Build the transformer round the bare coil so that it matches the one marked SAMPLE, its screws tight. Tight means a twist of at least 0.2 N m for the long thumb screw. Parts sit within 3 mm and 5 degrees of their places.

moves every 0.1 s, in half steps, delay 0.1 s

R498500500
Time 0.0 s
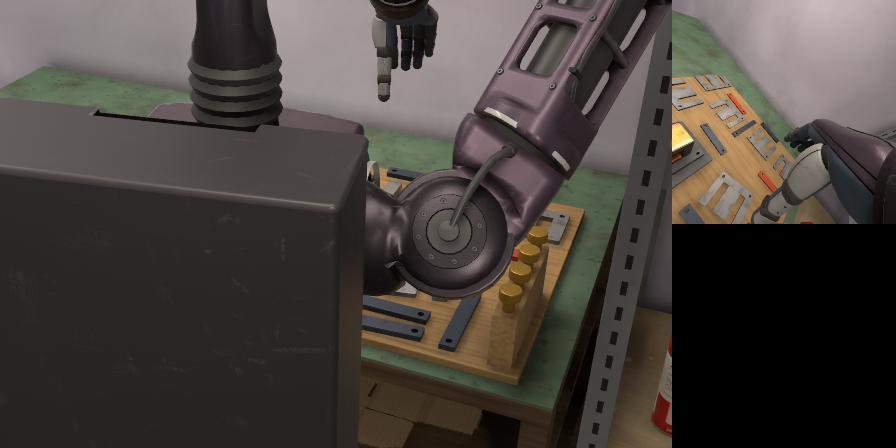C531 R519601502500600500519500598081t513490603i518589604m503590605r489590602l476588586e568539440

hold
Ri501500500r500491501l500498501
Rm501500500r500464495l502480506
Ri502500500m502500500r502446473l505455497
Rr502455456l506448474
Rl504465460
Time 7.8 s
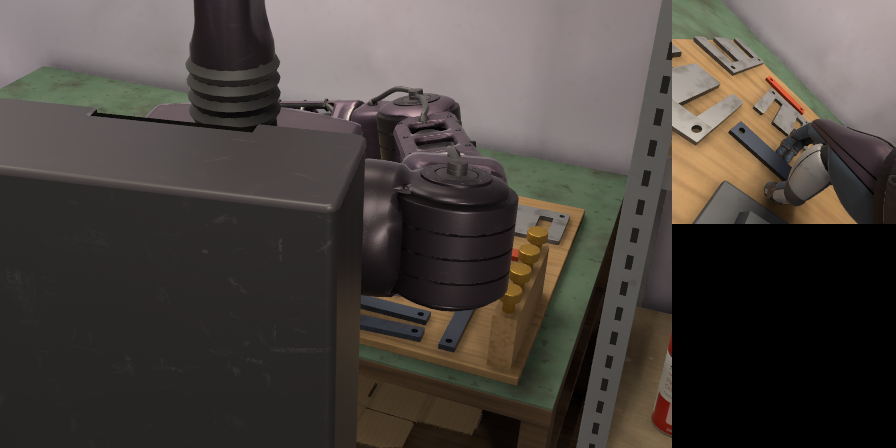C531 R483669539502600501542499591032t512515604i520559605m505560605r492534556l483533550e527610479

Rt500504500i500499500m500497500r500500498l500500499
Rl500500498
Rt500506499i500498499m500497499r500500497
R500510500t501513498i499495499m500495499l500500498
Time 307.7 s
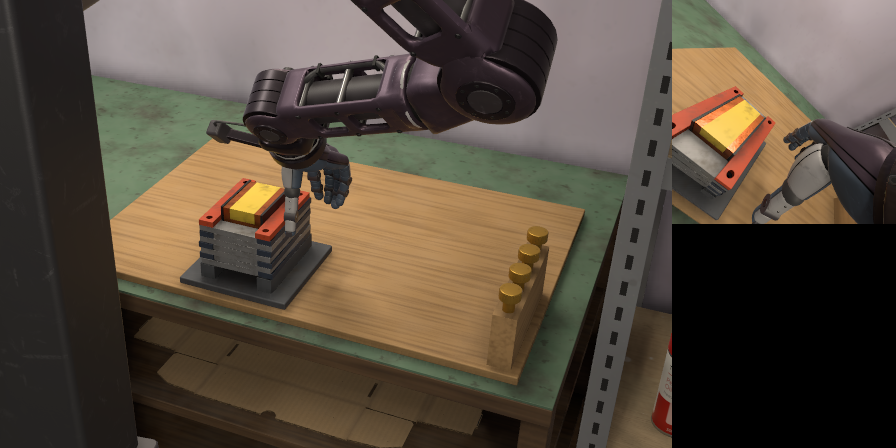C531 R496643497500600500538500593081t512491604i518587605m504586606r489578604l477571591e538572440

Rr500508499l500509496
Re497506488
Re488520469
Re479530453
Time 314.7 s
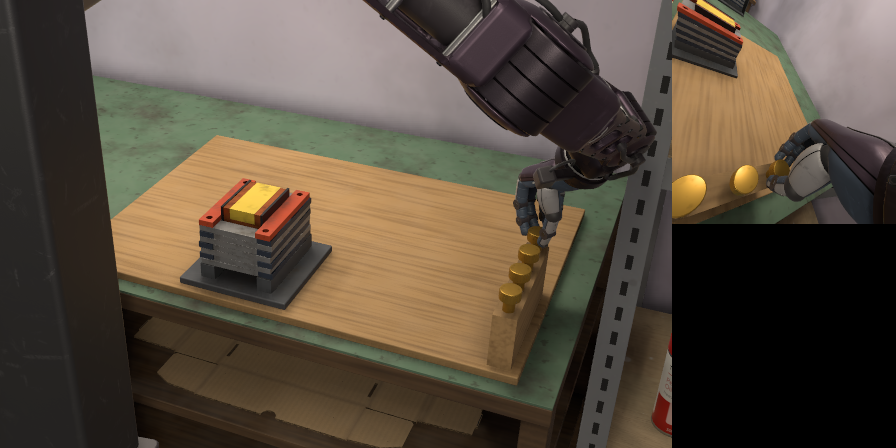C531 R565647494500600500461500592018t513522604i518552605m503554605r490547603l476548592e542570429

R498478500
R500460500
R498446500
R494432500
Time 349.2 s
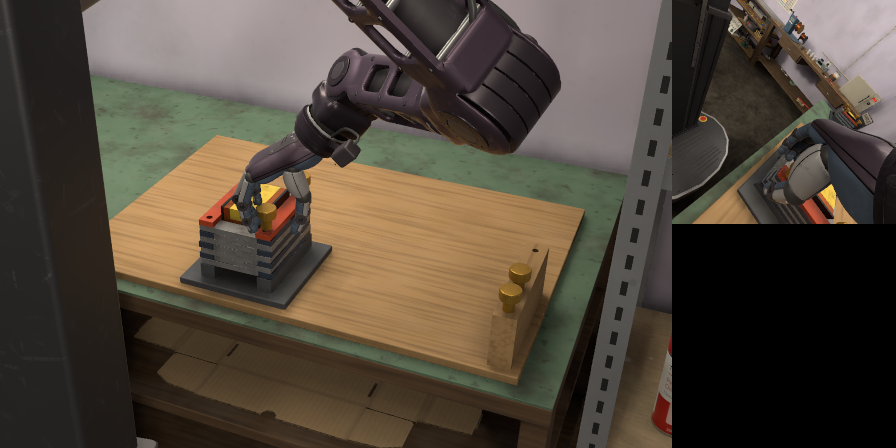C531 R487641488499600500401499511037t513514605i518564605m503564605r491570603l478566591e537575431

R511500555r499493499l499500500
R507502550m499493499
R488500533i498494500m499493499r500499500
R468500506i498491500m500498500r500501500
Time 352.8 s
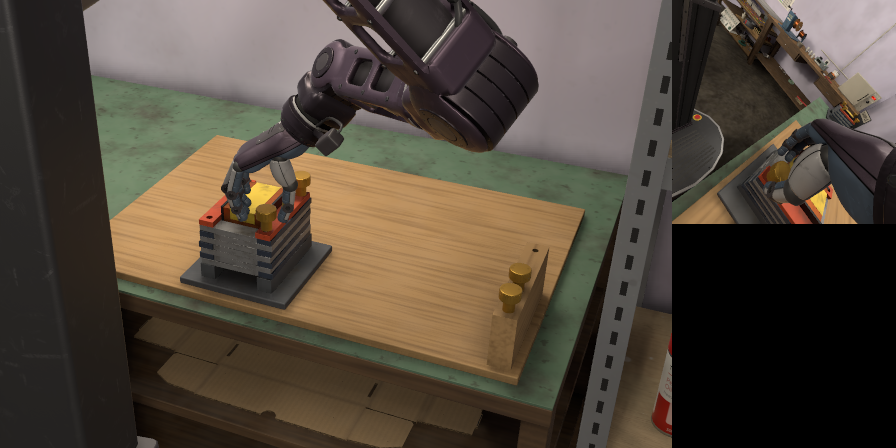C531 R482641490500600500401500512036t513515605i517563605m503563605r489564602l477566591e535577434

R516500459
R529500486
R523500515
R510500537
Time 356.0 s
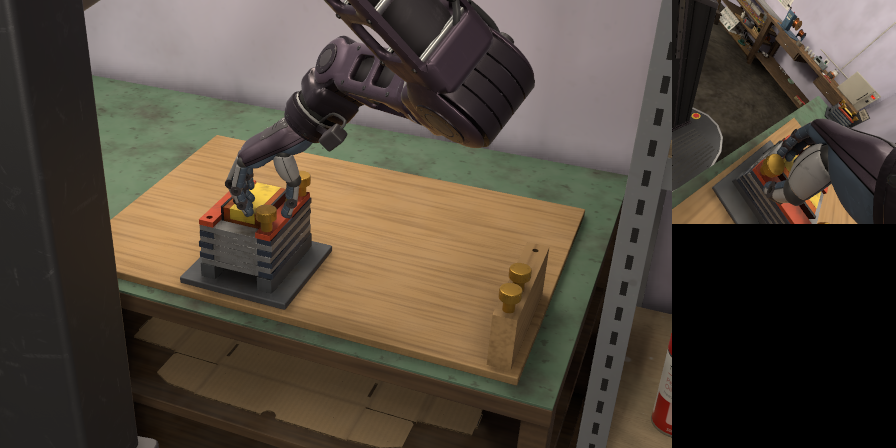C531 R483641493500600500401500512035t513515605i518560605m503564605r489564602l477566591e534577437

R498500436i500503501
R514500457
R529500486
R523500515
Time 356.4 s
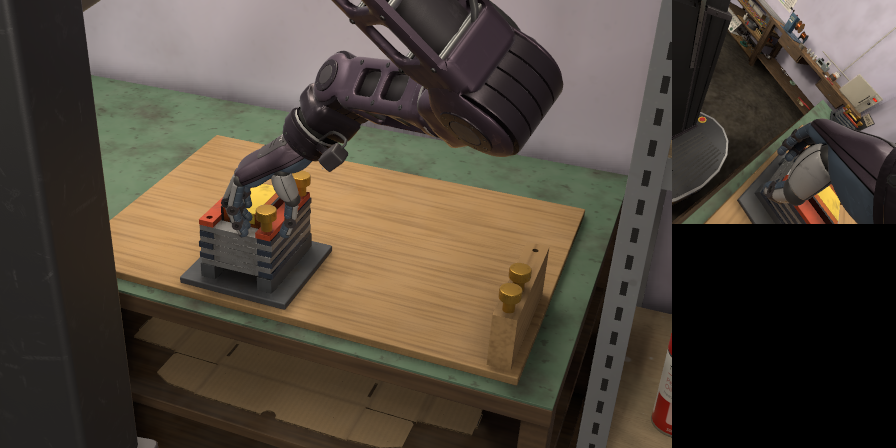C531 R484641484500600500401500512036t513515605i518563606m503564605r489564602l477566591e537575430

R512500537
R505500548
R509500557
R511500557r499493500
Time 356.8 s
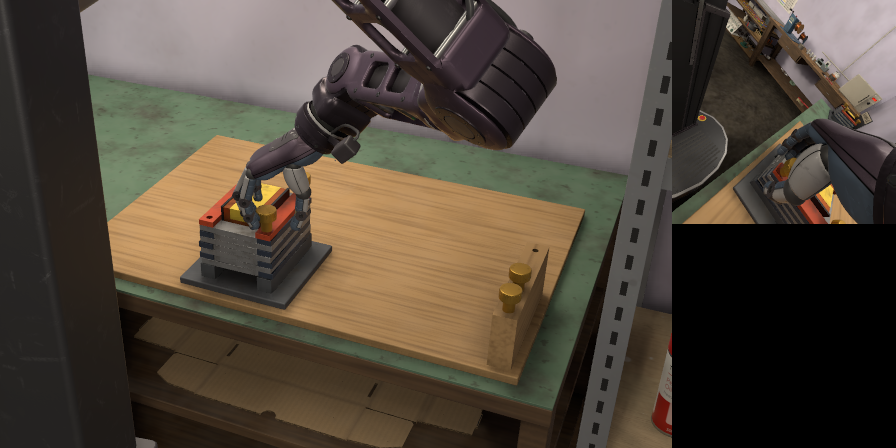C531 R486641490499600500401499511038t513515605i518563606m504567606r490568602l477566591e537575434

R507500550m499493499
R490500531i498495499m500494499r500499500
R469500508i498492499m500499500
R467500476r500501500
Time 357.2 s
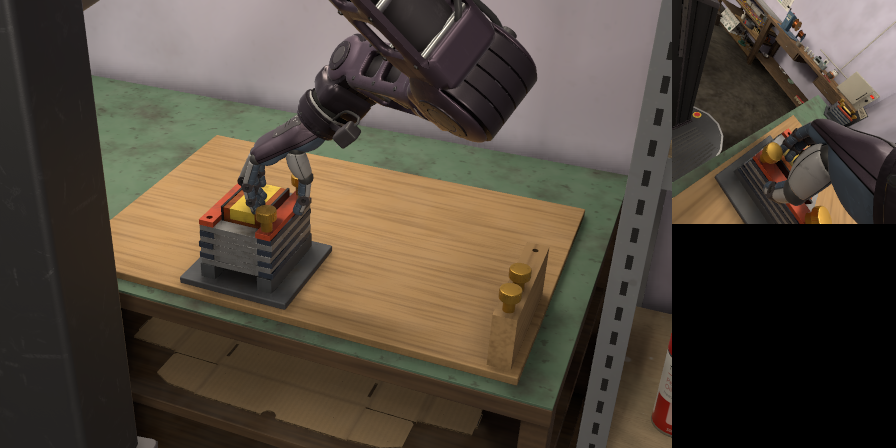C531 R485642498500600500401500512036t513515605i518564605m503563605r489563602l477566591e533577440

R477500451i500499500
R490500435i500501500
R498498438
R514500457
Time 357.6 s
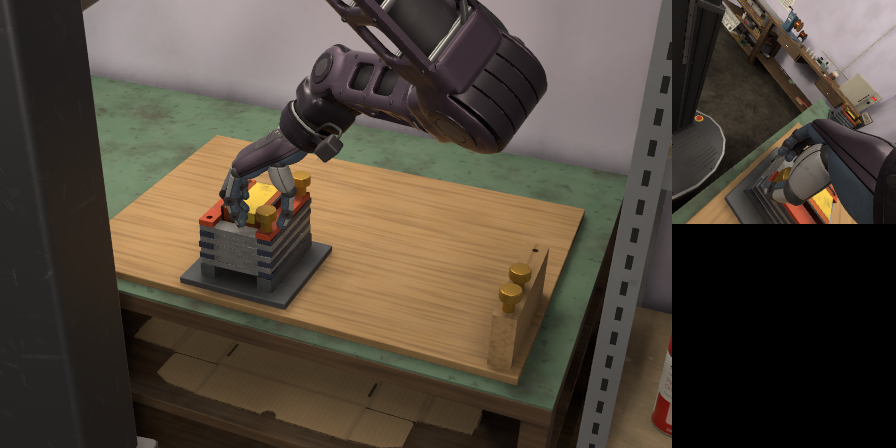C531 R482641486500600500401500512036t513515605i517563605m503563605r489564602l477566591e536576432

R529500486
R523500515
R512500537
R505500548
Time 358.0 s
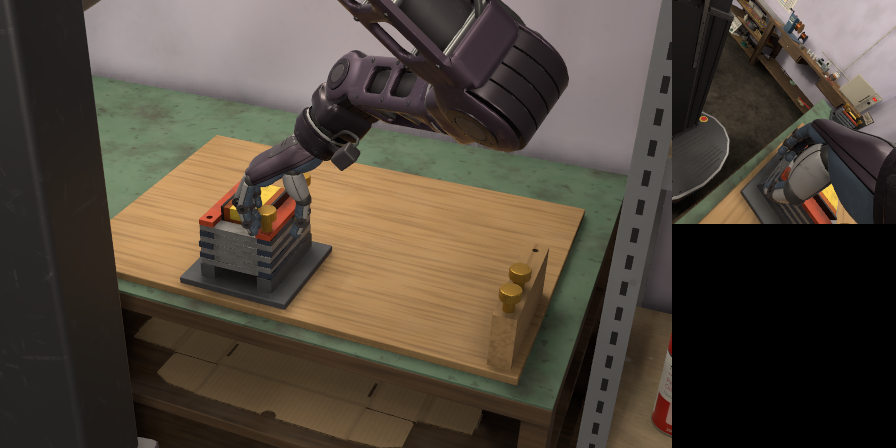C531 R486641486499600500401499511036t513515605i517564605m503563605r491568602l477566591e537575432

R509500557r499495500
R511500557r499492499
R507500550m499493499
R490500531m500494499r499500500
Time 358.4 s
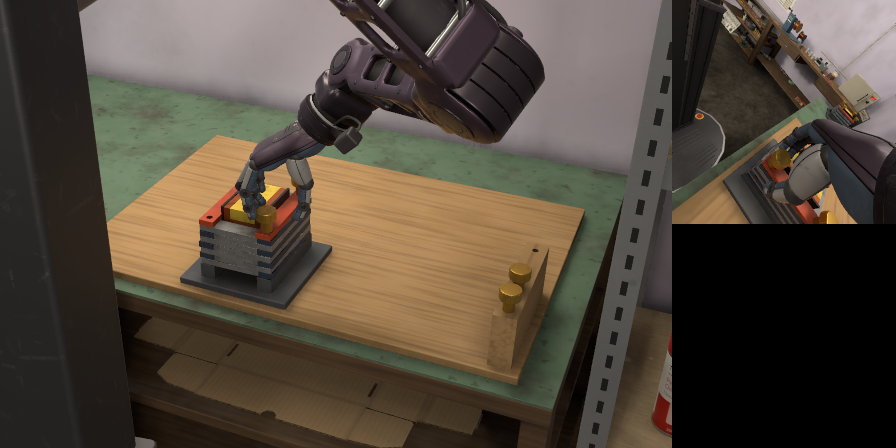C531 R487641497499600500401499511040t513515605i518570605m503564605r490563602l477566591e535576439

R468500506i499492500m500499500r500501500
R465500476i500497500
R477500451i500499500
R490500435i500501500
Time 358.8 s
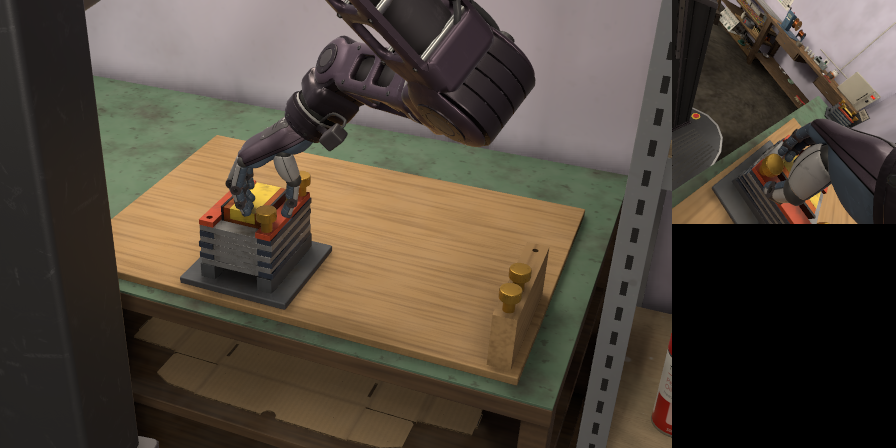C531 R482642493500600500401500512035t513515605i517563605m503563605r489564602l477566591e534577437

R500498438
R516500459
R529500486
R523500515
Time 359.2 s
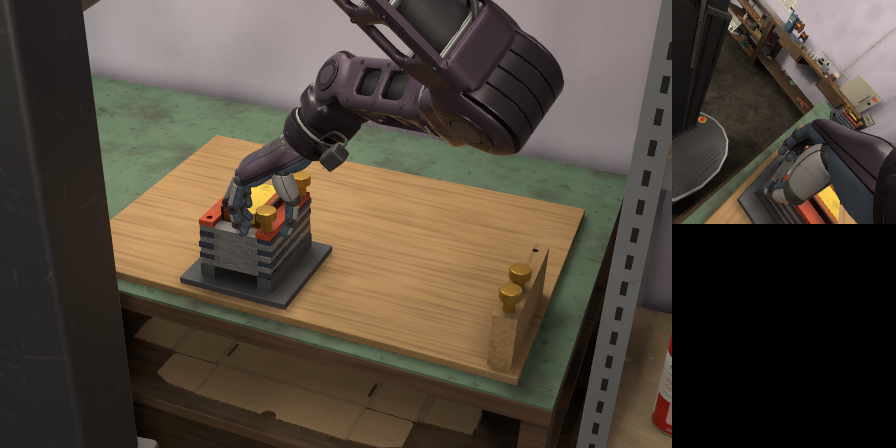C531 R486641484500600500401500512036t513515605i517564605m503563605r490564602l477566591e538574430

R512500539
R505500552
R503500556
R489500543r499493500
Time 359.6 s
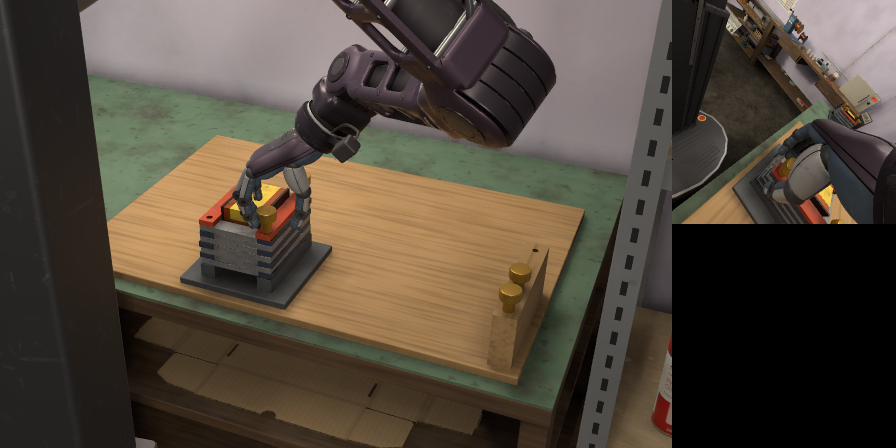C531 R486641492499600500401499511039t513515605i517564605m504569606r490566602l477566591e536576436

R477502523m499494499
R477500487r500499500
R486498459m500499500r500501500
R510498463
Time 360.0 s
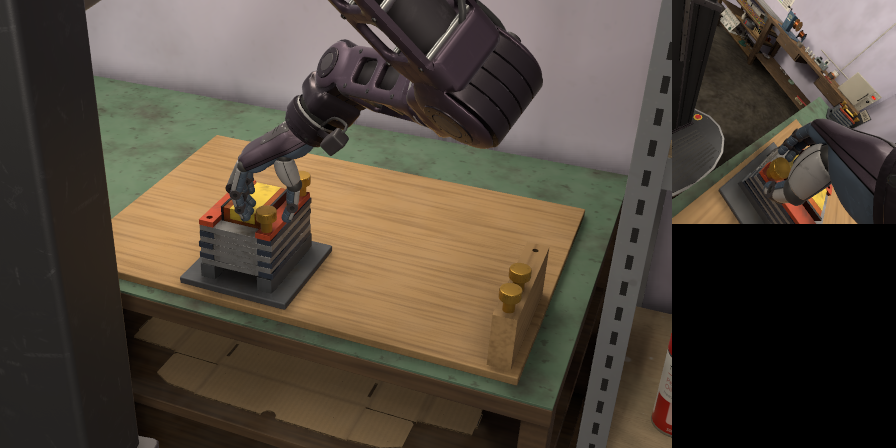C531 R483641491500600500401500512036t513515605i517564605m503563605r490563602l477566591e535577435

R527500486m500501500
R523500515
R514502535
R508500539r500494499
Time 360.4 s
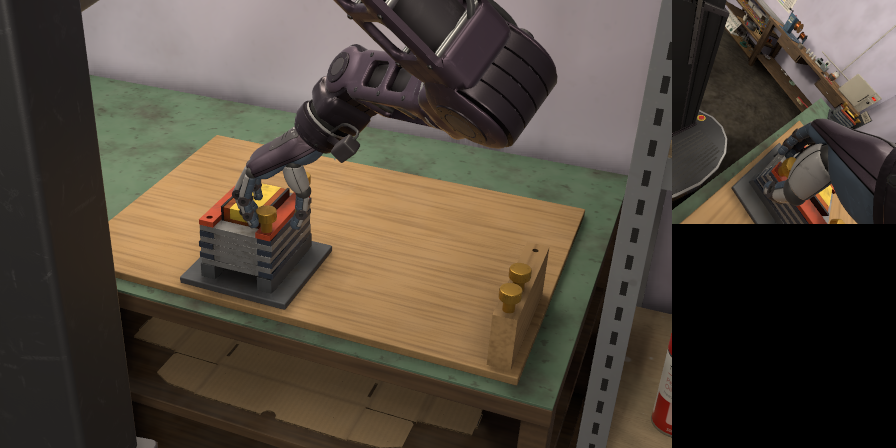C531 R487641491499600500401499511040t513515605i517564605m504570606r489566602l477566591e536575435

R500500530m499493499
R487500519m500492499r500499500
R473500508i499494500m500494499
R476500503m500499500
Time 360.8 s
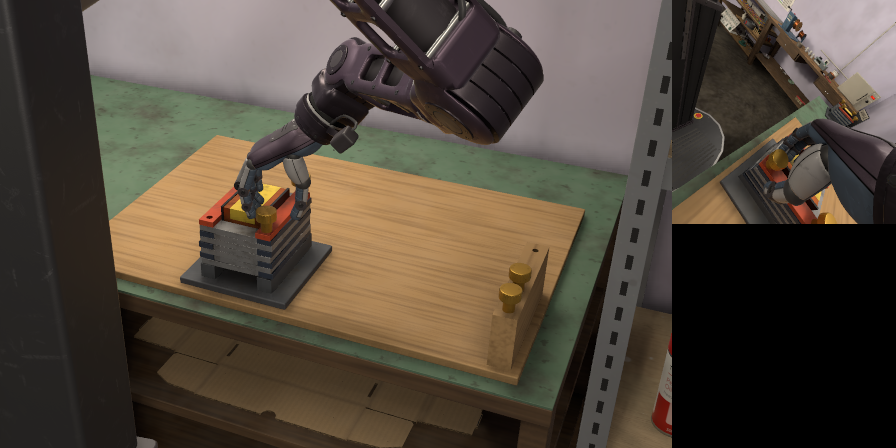C531 R486641495500600500401500512037t513515605i518566605m503563605r489563602l477566591e535576438

Ri500498500m500501500
Ri500501500
hold
R498498500m500501500
R498492500
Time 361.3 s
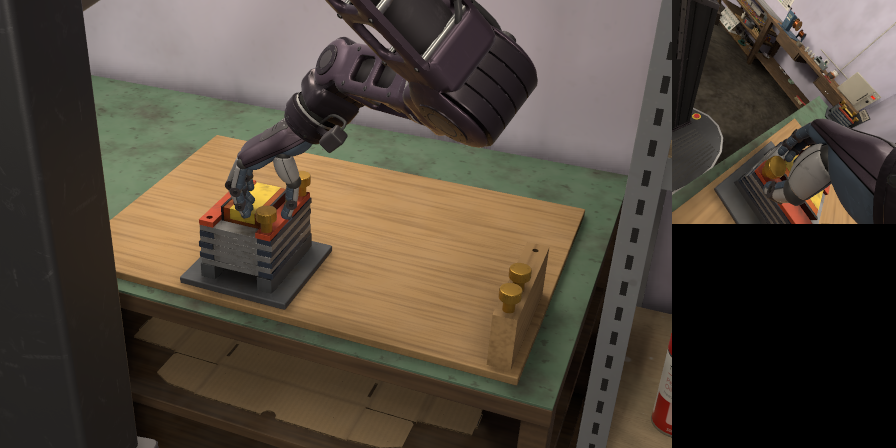C531 R483641495500600500401500512036t513515605i517564605m503563605r489564602l477566591e534577439

R500486498500502500500
R512476495500506500500
R529470490500510500500
R553476483500516500500
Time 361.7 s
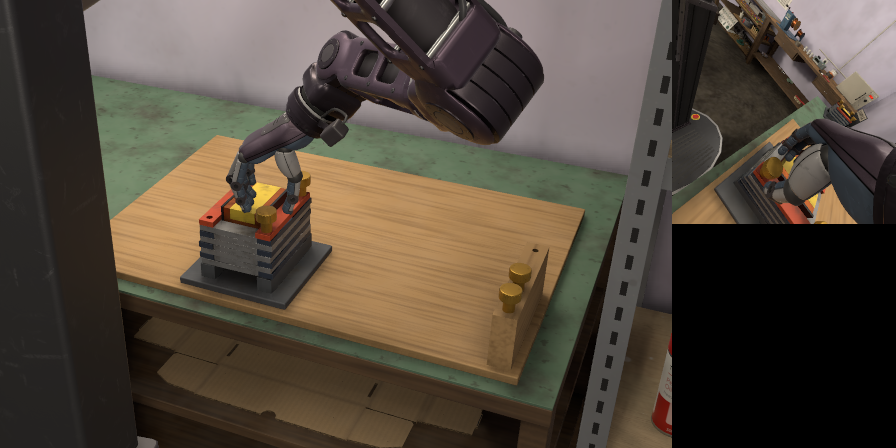C531 R485638494500600500401500515036t513515605i517564605m503564605r489564602l477566591e537574436

R573486478500524500500
R592498473500528500500
R602506470500532500500
R610510466500534500500
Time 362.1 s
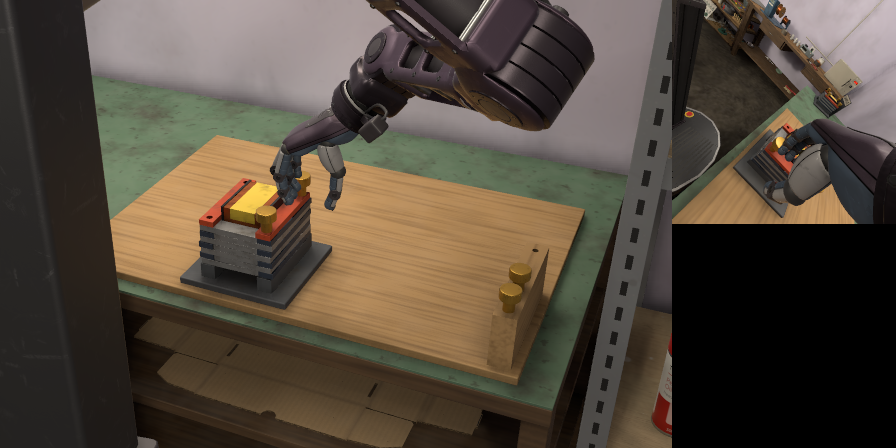C531 R502635489500600500405499532036t513515605i517564605m503564605r489564602l477566591e545565425

R610510466500534500500
R612508466498536498500
R612506466498536498500
R612504468500534500500
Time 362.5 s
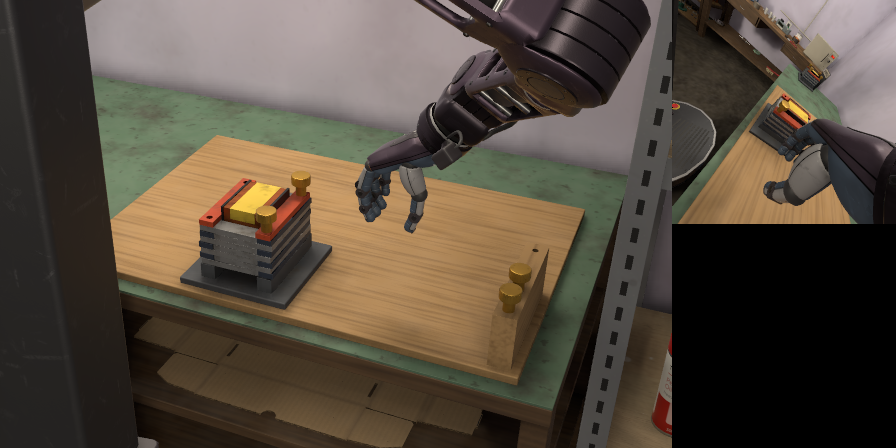C531 R527637482500600500417500556036t513515605i517564605m503564605r489564602l477566591e550556416

R610504468500534500500
R600504470500532498500
R584504475500526498500
R559504483500518498500
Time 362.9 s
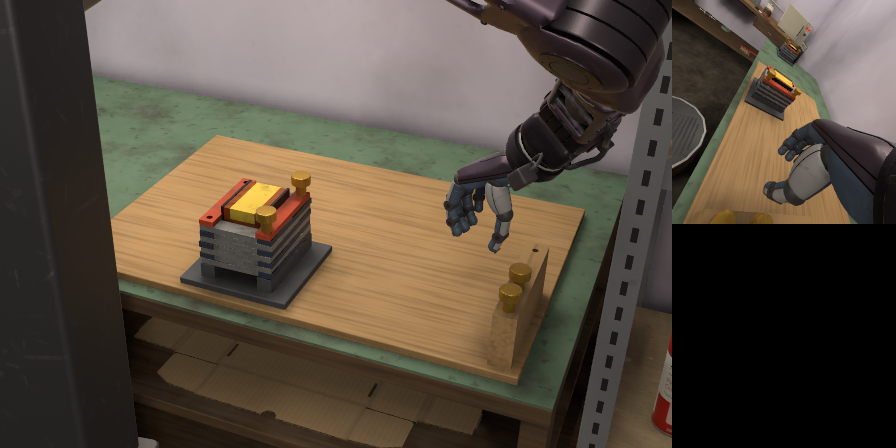C531 R547638476499600500431499572036t513515605i517564605m503564605r489564602l477566591e551553412

R537502488498512500500
R516500495
R504500498500502498500
hold
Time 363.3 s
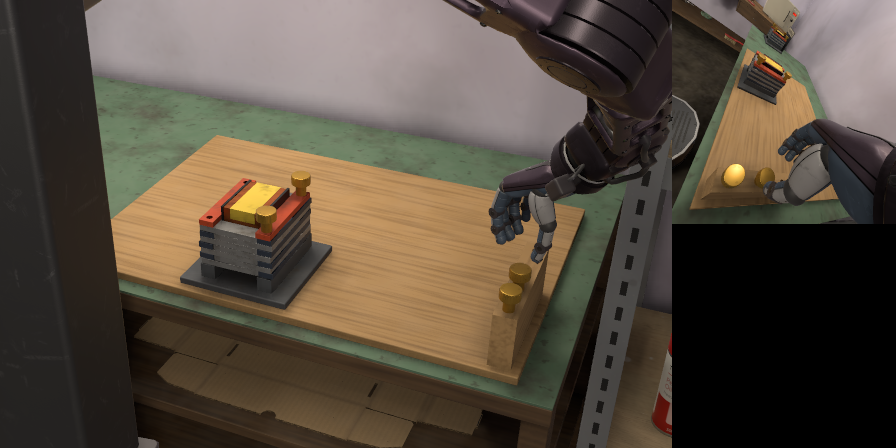C531 R557639473499600500438500579036t513515605i517564605m503564605r489564602l477566591e550554411

hold
hold
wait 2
R498508502
R496516502e495514510
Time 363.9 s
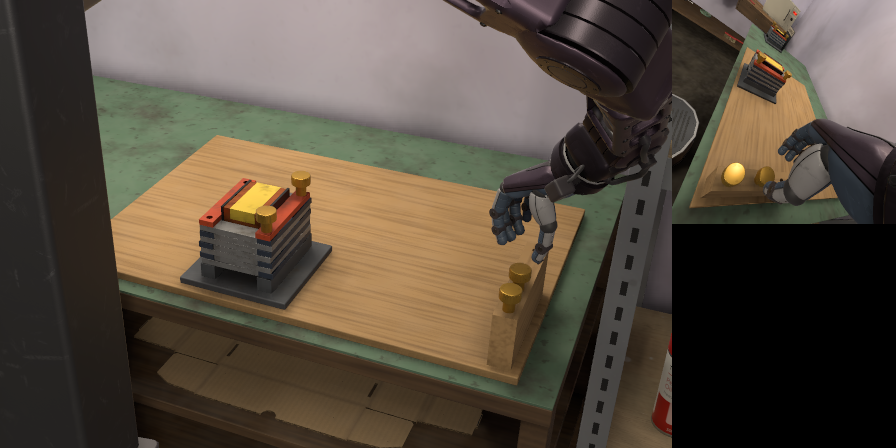C531 R557639473500600500438500579036t513515605i517564605m503564605r489564602l477566591e550553411

R496528500e491524514
R498534500498500500500
R498530500
R498520502
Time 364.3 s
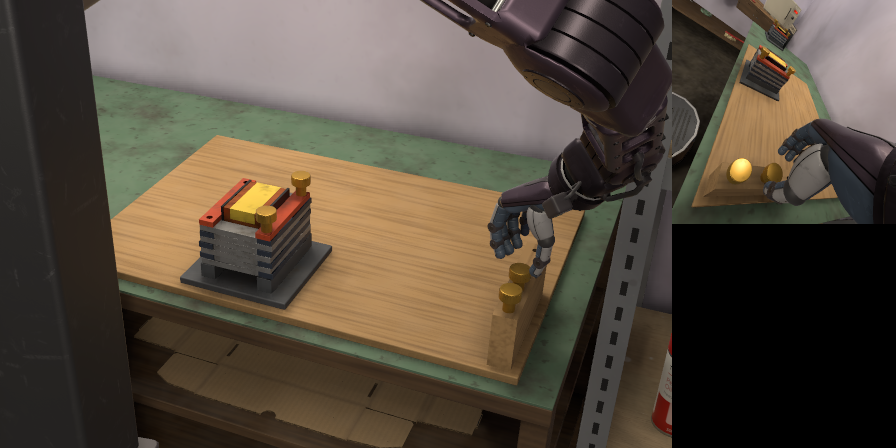C531 R557645473500600500438500579036t513515605i517564605m503564605r489564602l477566591e548559413

R498510500
R498502500
hold
hold
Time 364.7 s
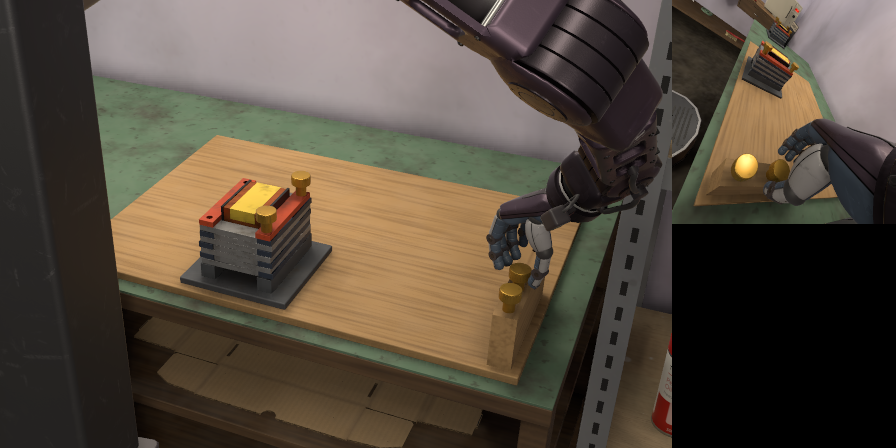C531 R557647473500600499438500579036t513515605i517564605m503564605r489564602l477566591e547560414

Rt500505500i500495500m500495500r500495500l500494500
hold
Rt500505500i500495500m500495500r500495500l500494500
Rt500505500i500494500m500495500r500495500l500495500
Rt500504500i500494500m500495500r500495500l500495500
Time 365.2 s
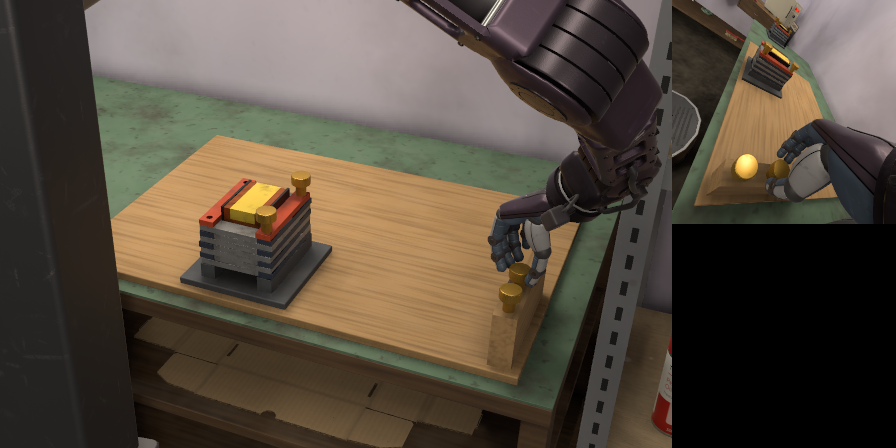C531 R557647473500600499438500579027t513520605i517559605m503559605r489559602l477560591e547560414

Rt500504500i500494500m500495500r500495500l500495500
Rt500502500i500494500m500495500r500495500l500495500
Rt500501500i500498500m500499500r500494500l500494500
Rt500506498i500497499m500499499
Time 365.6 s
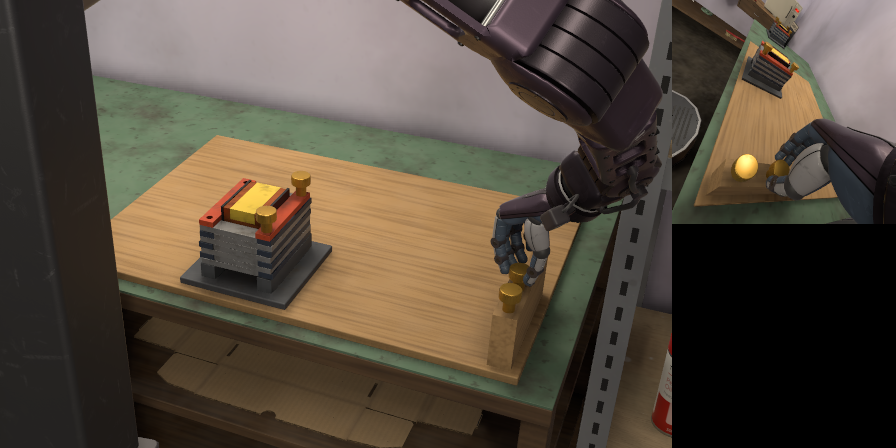C531 R556647473500600500438500579020t513521605i517553606m503554606r489551602l477553592e547560414

Rt500511497i500496498m500499499
Rt501514496i500494498m500497499
Rt501512497m500496499
Ri500493498m500495498r500499500l500499500
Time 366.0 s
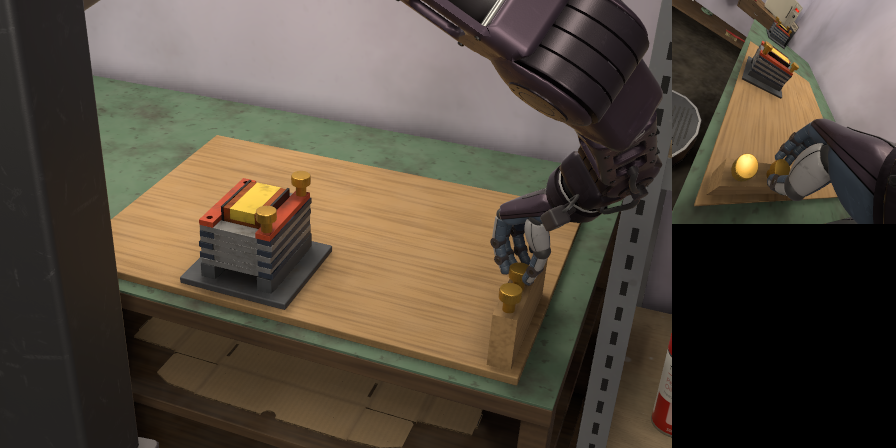C531 R557647473500600499438500579018t513524604i518553605m503555606r489549602l477550591e547560414

hold
hold
hold
hold
hold
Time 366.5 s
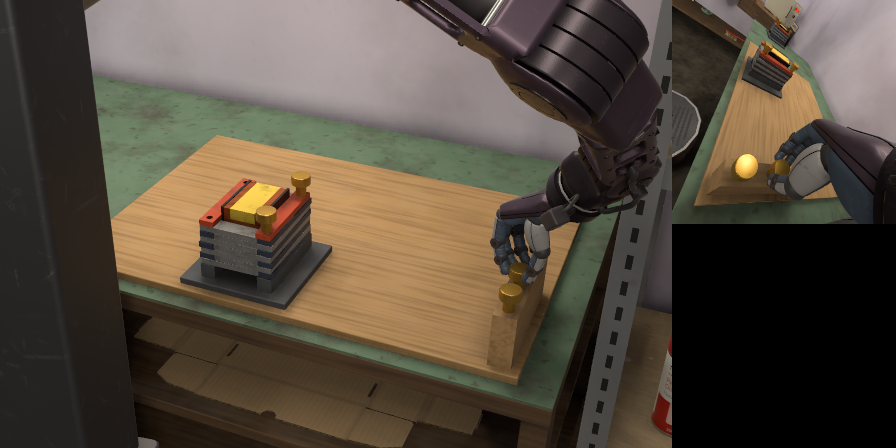C531 R557647473500600499438500579017t513524604i518552605m503555605r489548602l477549591e547560414

R498490502
R498478502
R498460500
R498444500
R494430504
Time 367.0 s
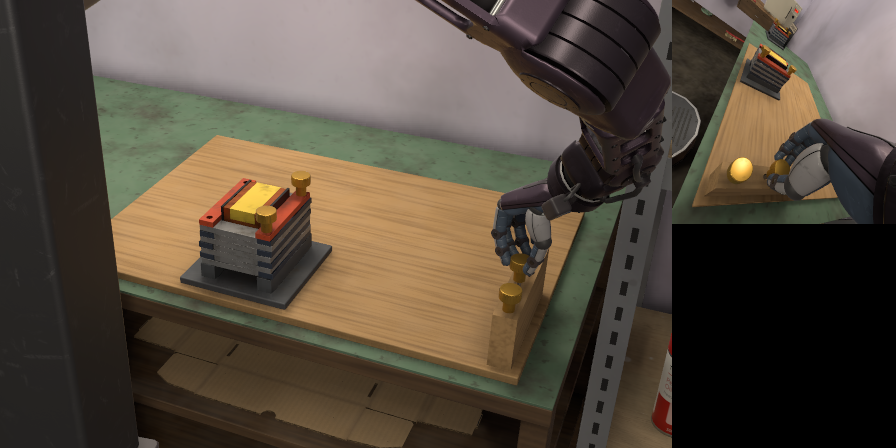C531 R557641473500600499438501579017t513524604i518552605m503555605r489548602l477549591e550553411

R482428505500496500500
R459436514500490502500
R437448522500484502500
R410466531500478502500
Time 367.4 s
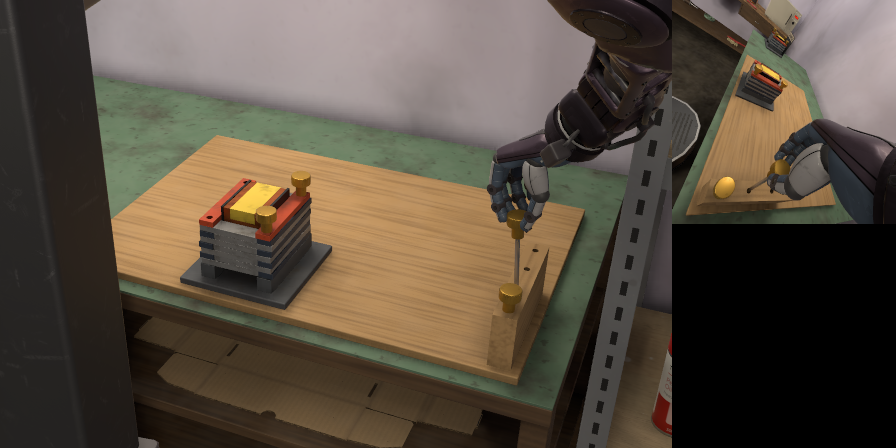C531 R553629475500600500436500577017t513524604i518552605m503555605r489548602l477549591e554543410

R390478538500474500500
R379486541500470500500
R375490541500468502500
R373490543500468502500
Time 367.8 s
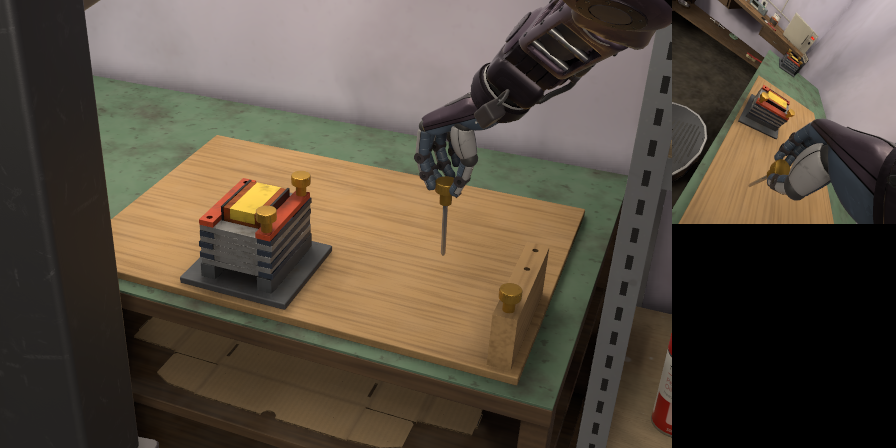C531 R531623482500600499423501563017t513524604i518552605m503555605r489548602l477549591e555544414

R375488543500470500500
R379480541502472500500
R384470537502472502500
R388460536500472502500
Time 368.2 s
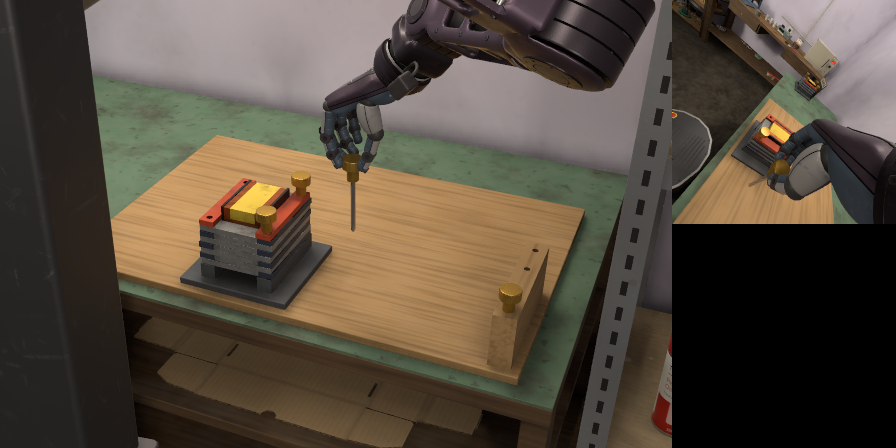C531 R502620492500600500409500542017t513524604i518552605m503555605r489548602l477549591e547562427

R394460536500474500500
R394472536500474500500
R396488534500474500500
R410510529500478502500e458524574
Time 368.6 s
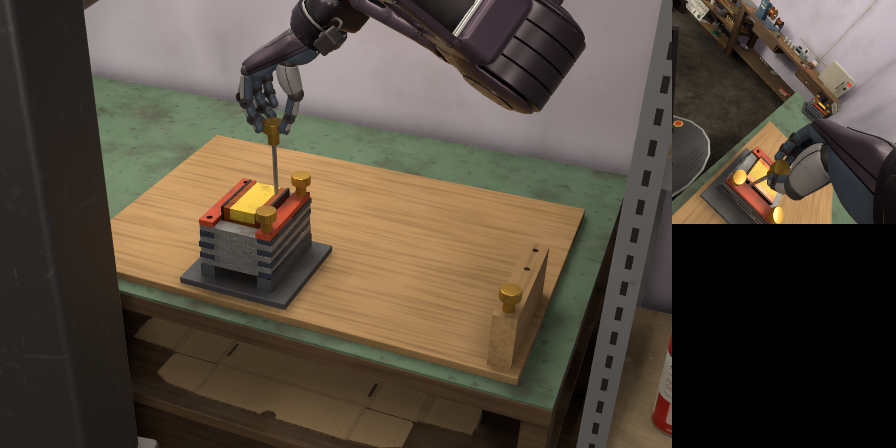C531 R480613499500600499403500524017t513524604i518552605m503555605r489548602l477549591e537572444

R427526522500482502500e465514558
R455534513502488500500e472514532
R476532507502494500500
R490526501i499493498m501494498
